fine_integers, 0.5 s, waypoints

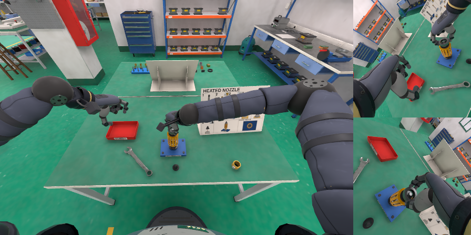R 497 20 193, 0 0 -100, 87 49 0, 39, tips 15 20 124, 23 74 125, 6 74 125, -10 42 56, -22 42 51. L 466 239 308, 0 0 -100, -87 49 0, 38, tips 15 -10 114, 15 -83 115, 7 -44 74, -10 -40 66, -21 -39 60. Base. Head 0 48. Camera 129 1 687, 67 0 -74, 0 -100 0
49727,2025,19260,15875,27106,39,3947,1470,1952,12421,2314,7430,12499,557,7368,12498,-1002,4224,5610,-2187,4206,5099,46637,23889,30845,-15809,27109,-13,3813,1491,-1039,11421,1487,-8333,11499,654,-4371,7419,-964,-4011,6596,-2096,-3903,5972,0,0,0,8,8373

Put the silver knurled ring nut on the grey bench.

49867,1898,21017,15885,27103,46,2503,1678,5065,11521,2167,5898,12141,540,5880,11973,-1011,4241,5577,-2130,4164,5098,46624,23856,30857,-15807,27108,-13,3840,1494,-1032,11423,1484,-8323,11499,655,-4372,7428,-968,-4021,6518,-2073,-3904,5988,1,3,1,6,8369
